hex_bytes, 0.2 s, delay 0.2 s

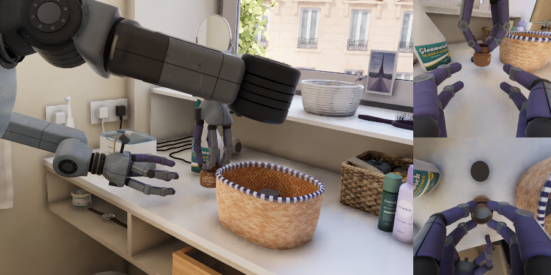R 27 362 1166, 0 100 0, 44 0 -90, 19, tips 23 -19 175, 22 19 176, -22 19 175, -22 -21 176. L -88 403 1147, 96 21 17, 17 0 -99, 85, tips 22 52 176, 22 -52 176, -22 -51 176, -22 51 176. Camera 1313, 1 24 97, 100 -4 0

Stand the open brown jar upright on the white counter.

804805899800800800FA18008008008008008008008008008008008008007FF800800800800709800800800800800800800800800800800800
